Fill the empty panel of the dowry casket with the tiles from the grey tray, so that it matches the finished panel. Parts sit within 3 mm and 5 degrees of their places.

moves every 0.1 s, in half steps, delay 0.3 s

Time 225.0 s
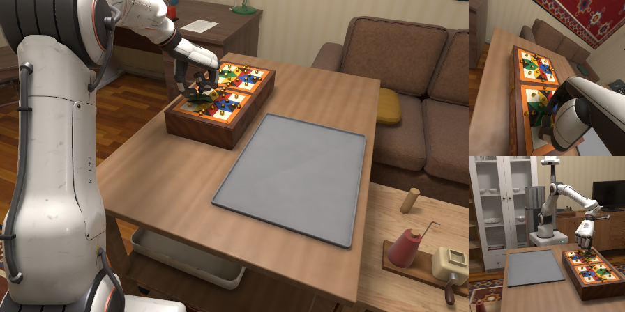C539 R474615466500600500587500549000t524552655i526579657m509562600r486557589l470556580e448529345

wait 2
R504506499502504509500
R507512499501506517500
R507514499501504517500
R503512497500500513500
R502512496501500507500
R503510497
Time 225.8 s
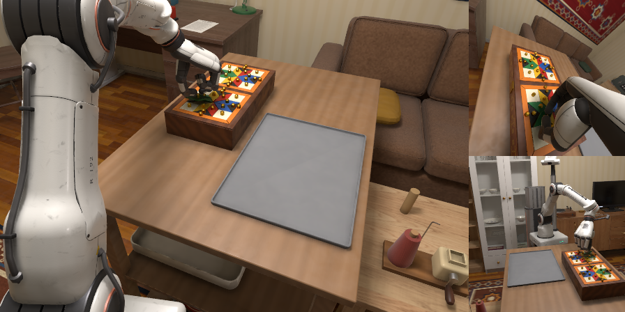C539 R475616467494600500588505547000t524552655i526579657m509562600r486557589l470556580e450529346

R504506499
R507502499
R507502499
R506502498
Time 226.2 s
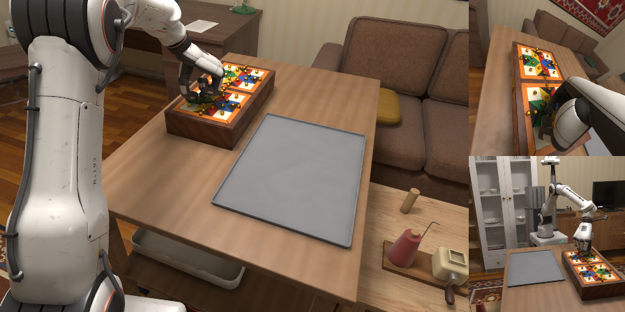C539 R475619467488599500588511547000t524552655i526579657m509562600r486557589l470556580e451529346

R502504496499500493500
R497506497500500487500
R494506500500500484500
R496506498500500484500
